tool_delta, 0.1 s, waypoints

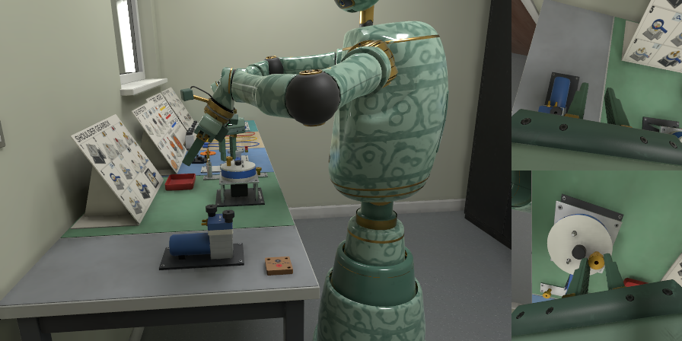R -98 304 1225, 0 100 0, -84 0 -55, 24. L -169 230 921, -57 82 -1, -2 0 100, 28. Base. Camera 1268, -1 28 96, 100 3 0

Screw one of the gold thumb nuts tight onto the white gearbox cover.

R500501500500499501511 L500501499 B500500500
